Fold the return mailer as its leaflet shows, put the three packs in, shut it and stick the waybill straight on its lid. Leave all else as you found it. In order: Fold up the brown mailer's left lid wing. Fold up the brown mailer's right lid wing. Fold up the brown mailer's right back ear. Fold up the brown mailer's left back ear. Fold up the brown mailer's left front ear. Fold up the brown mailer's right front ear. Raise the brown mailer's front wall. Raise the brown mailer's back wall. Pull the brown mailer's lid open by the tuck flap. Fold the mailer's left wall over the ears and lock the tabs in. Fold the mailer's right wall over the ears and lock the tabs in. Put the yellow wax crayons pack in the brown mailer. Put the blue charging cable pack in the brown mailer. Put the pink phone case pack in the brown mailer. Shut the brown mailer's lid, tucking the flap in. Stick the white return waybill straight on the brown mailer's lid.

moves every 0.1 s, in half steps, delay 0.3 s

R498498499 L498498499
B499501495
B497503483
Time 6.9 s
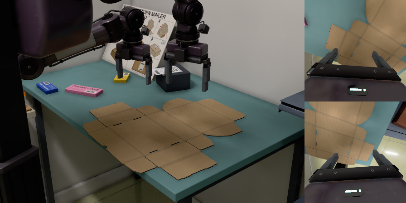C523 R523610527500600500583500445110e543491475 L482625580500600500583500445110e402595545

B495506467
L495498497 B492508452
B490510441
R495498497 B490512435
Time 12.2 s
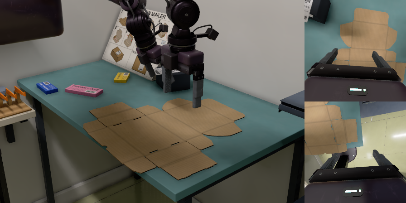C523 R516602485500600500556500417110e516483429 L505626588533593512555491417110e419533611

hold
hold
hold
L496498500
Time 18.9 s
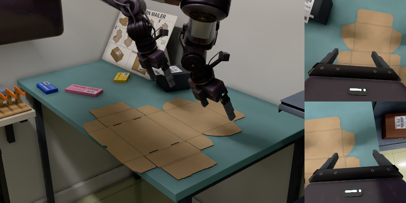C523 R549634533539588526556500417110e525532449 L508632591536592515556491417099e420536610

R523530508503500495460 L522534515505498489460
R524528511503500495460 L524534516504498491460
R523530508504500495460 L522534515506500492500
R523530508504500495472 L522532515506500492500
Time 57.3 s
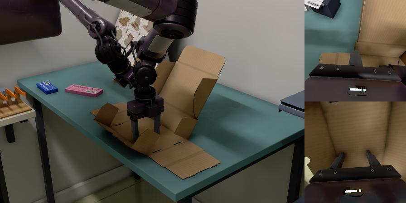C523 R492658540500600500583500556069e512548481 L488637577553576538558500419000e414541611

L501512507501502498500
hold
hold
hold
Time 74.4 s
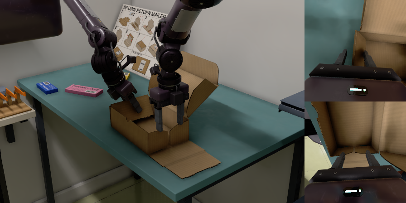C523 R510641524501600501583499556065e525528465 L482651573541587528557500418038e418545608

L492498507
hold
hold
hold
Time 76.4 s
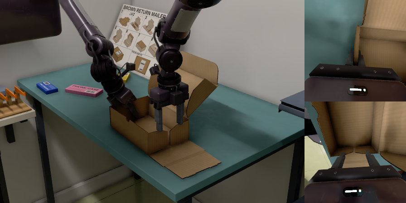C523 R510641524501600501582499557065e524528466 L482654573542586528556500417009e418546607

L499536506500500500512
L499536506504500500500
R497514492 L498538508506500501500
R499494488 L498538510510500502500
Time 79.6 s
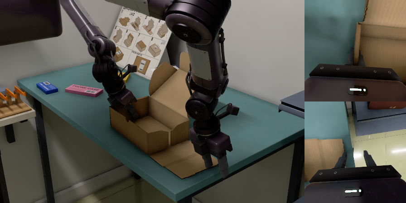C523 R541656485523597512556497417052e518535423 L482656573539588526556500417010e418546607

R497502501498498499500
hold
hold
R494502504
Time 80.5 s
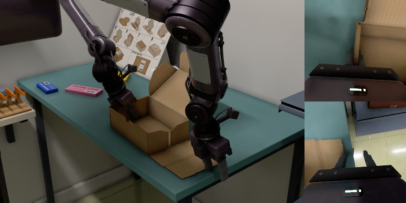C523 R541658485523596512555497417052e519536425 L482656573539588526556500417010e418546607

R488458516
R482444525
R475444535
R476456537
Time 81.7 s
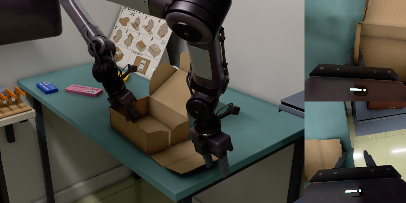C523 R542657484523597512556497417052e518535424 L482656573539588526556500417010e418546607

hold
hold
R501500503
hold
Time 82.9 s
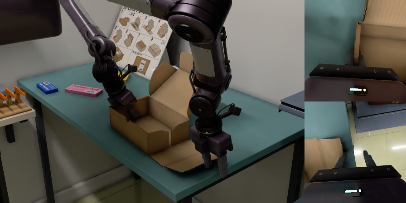C523 R541654487517598507555497417052e520534427 L482656573539588527556500417010e418546607

R467472551
R466494555503500504500
R463506556
R469512547504500502500
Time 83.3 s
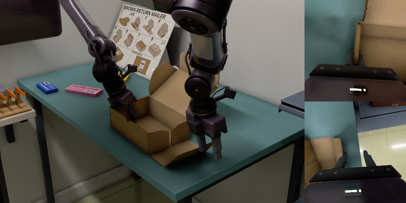C523 R536644494517598507555497417052e521531429 L482656573539588527556500417010e418546607

R485542522
R502568496e496528522
R503532493
R496476503
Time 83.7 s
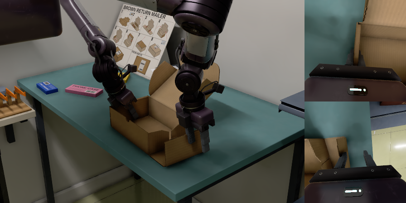C523 R530649503515598509555500417052e522536435 L482656573539588527556500417010e418546607

R488448516
R480440528
R472444540
R468452549501498498500
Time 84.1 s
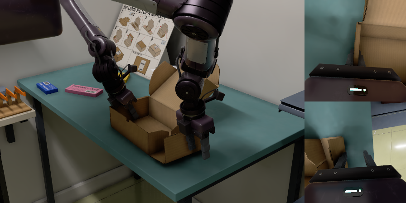C523 R530648502515598509555500417052e522535435 L482656573539588527556500417010e418546607

R464464554506500492500e508494530
R463476556511500485500
R463488556513500482500
R463500556513500482500
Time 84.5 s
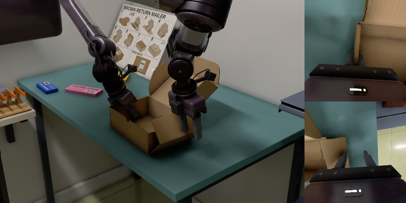C523 R524638512518598511555500417052e524533440 L482656573539588527556500417010e418546607

R465514552511500481500
R470528545511498481500e493528543
R481550526512498484500e493524530
R496566505511500485460e492524518
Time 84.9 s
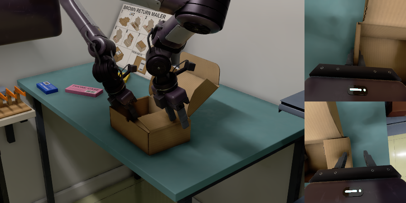C523 R516637523532593521555500417052e523538447 L482656573539588527556500417010e418546607

R503568493507500490460e492522516
R507560490500498496460
R505534494
R503508495500500500500
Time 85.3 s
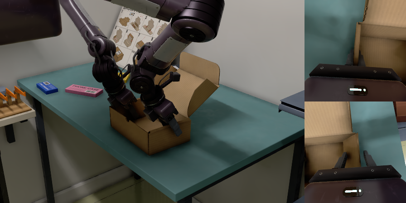C523 R514649527541587528555500417053e521543453 L482656573539588526556500417010e418547607

R505498494498502499468
R508494493
hold
hold
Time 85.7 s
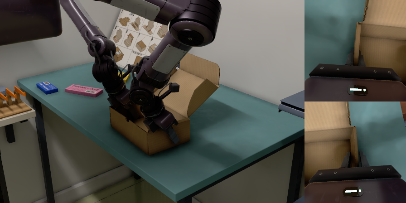C523 R513653527541587529556501417020e521544454 L482656573540588526556499417010e418546607

hold
hold
hold
R504498497501500498500
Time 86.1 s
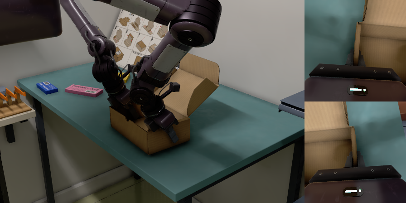C523 R514653526541587528556500417011e521544453 L482656573540588526556499417010e418546607

hold
hold
hold
hold
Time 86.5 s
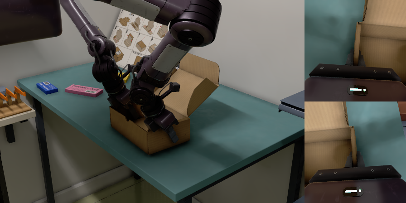C523 R514653526541587528556500417010e521544453 L482656573540588526556499417010e418546607

hold
R503498499
hold
hold
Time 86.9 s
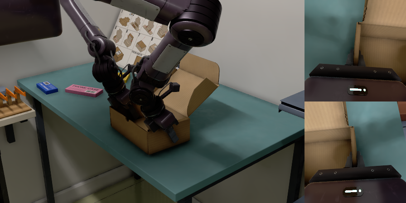C523 R514653526542587528556500417010e521544453 L482656573540588526556499417010e418546607

R503510499
R502520501
R502524501
R500532500
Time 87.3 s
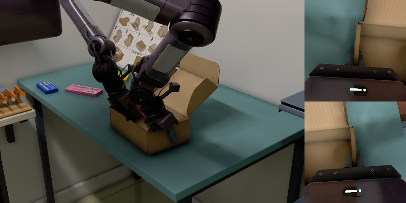C523 R514654526542586528556500417010e521545453 L482656573540588526556499417010e418546607

R500536500
R502538501
R502534501
R502534501501498498512
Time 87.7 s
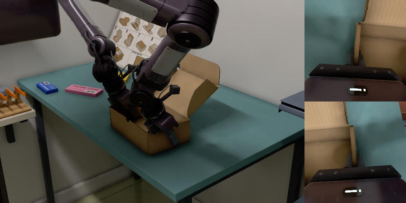C523 R514655526541587527555500417010e520546454 L482656573540588526556500417010e418546607

R503536499500498496500
R504536500497500492500e492514527
R504536500495500491500
R506536501494500489500
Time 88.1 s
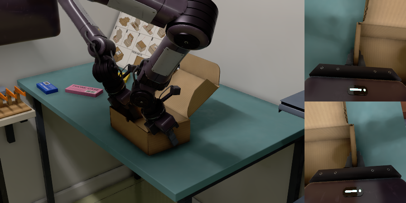C523 R514656526540588526556499417017e520546454 L482656573540588526556500417010e418546607

R506534501497500488500
hold
hold
R505534503502502490508 L499518506504500495521
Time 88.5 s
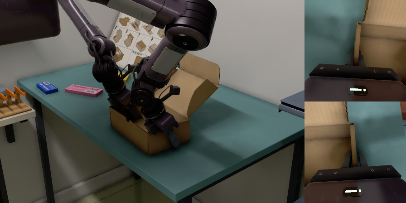C523 R514656525541588522556494417022e519547456 L482656573540588526556500417010e418546607

hold
hold
hold
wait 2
R505520504504502491500 L500496504
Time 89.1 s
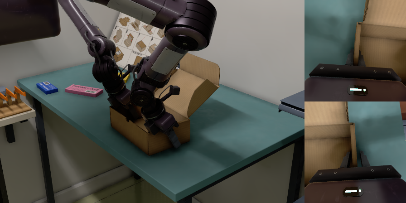C523 R514656525541589522556494418030e519547456 L482656573540588526556500417022e418546607

R505496504508502493500 L503458504e492482512
R505472504510502493500 L499418502504500495540e480466524
R500450504511502496500 L488394501502500496540e463460531
R492446498510502498524 L467400518502494496540e452460531
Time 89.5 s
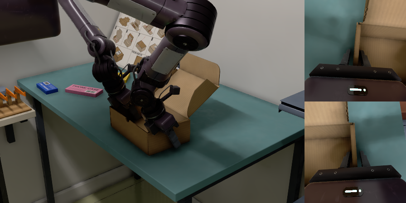C523 R514656525540589522556495418030e519547455 L482655573540588526556500417031e418546607

R493462497 L451422548503484499540e443466528
R496476498499492497500 L449450576503478499534e433468524
R498482499491478496500 L457474597503476499500e433468521
R498484499486468496500 L466492606502476501500e440472516
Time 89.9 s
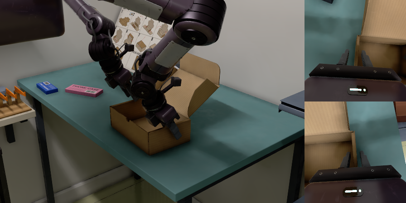C523 R514647525541587527555500417030e522542450 L478633577541587529558500419053e406537615

R496482498484466497500 L474506607500476500500e450480508
R497482496484466497500 L481512606501474498500e463486505
R497482496486466496500 L481516606503474499500e475494502
R498482495486466496500 L484518605502476501500e487498500
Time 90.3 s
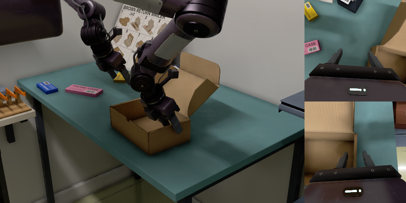C523 R514642525539588528569493428054e524537450 L469628598535586537572500431080e392530619

R497482492486466498500 L488522605500476500500e496502500
R500482491486468498500 L490522606501476498500e505504498
R500484491486468496500 L493524605503476499500e516508499
R501484489486466496500 L493524605502476501500e523512498
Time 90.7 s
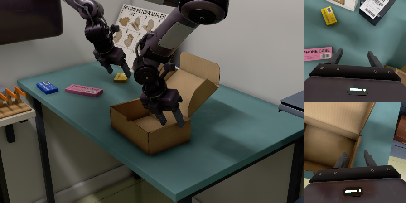C523 R513638525534590528585483450054e525530451 L466632622527586543584501446080e388529619

R501486487485466495500 L491524604502476501500e529516496
R502486486485466495500e501492489 L492522602501476498500e533518496
R501488483486466498500e501498483 L494522603501476498500e542524491
R504490482486468498500 L494522603503476499500e552528487
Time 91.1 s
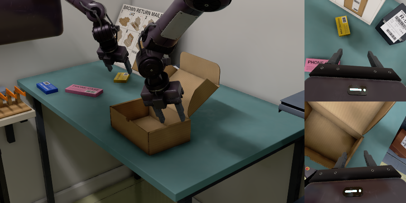C523 R513635523530592526594477473054e526526451 L465637644520586548592501461080e390531619

R506490483486468496500 L492522602503476499500e564534481
R505492480486466496500e499490493 L494518579503482499500
R505492480486466498500e498500486 L497506534
R505492480486466498500e500496491 L496498503500498500500
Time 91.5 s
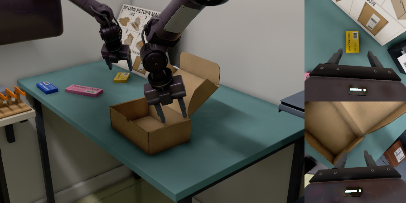C523 R514632520526594523596473501054e526523449 L463643668511585551598500479080e398535617

R503492479486466496500
R505492480485466495500
R506492483485468495500
R504494486490476498500e498496499
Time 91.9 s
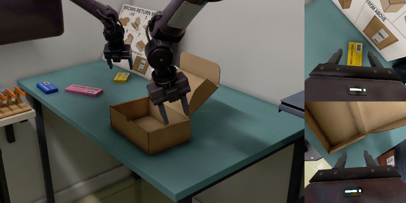C523 R516630516523596518590472532054e527520446 L463646678507585552599500487080e404539615

R502498492496488500500e500502496
Re496506503
hold
hold
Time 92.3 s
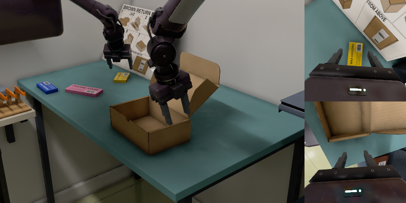C523 R517629513521597514581474553054e527518446 L463646678507585552599500487080e405539615

L499498497
hold
R498500495 L498496495
hold
hold
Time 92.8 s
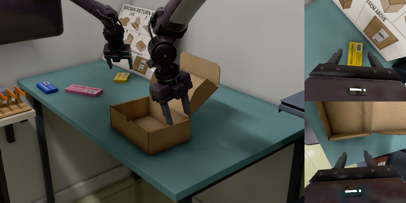C523 R517629513521597514580474554054e527518446 L463646678507585552599500487080e405539615

hold
L501528494502500501488
L503556493
L502552492500502500500
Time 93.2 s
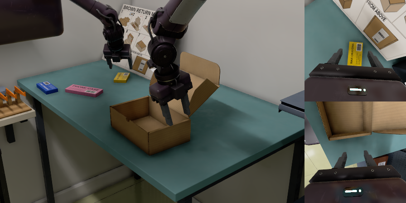C523 R517629513521597514580474554054e527518446 L463645678507585552599500487080e404539615

L500532496
L497514496
L497502496
hold
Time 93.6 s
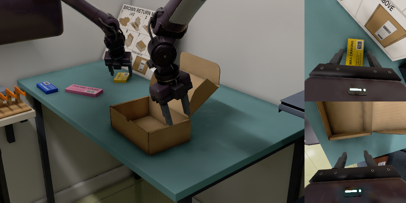C523 R517629513521597514581474553054e527518446 L463655677507585553599501486068e409545611

L500498496500500500485
hold
hold
hold
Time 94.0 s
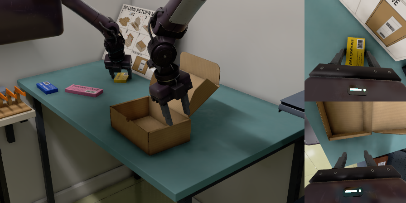C523 R516629513521597514581474553054e527518446 L463657677507585553599500486061e410547610

L497488496500500500497
L499450497
L498406499e462440535
L498388499e458432533
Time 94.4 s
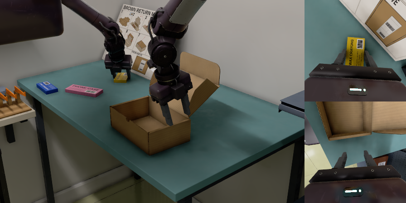C523 R517629513521597514581474553054e527518446 L463657677507585552599500486056e410547610

L496394498e467442524
L499432497
hold
L501496498
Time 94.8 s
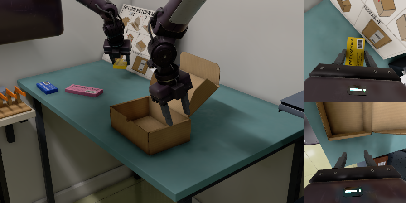C523 R516629513521597514581474554054e527519446 L463635677507585553599500486056e399532617

hold
hold
hold
R497498496 L497496496
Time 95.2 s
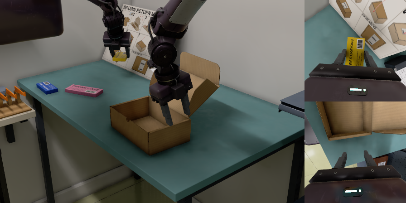C523 R517629513521597514581474553054e527519446 L463632677507585552599500486056e399531618

R497498496 L497496496
hold
hold
L499494451500508500500
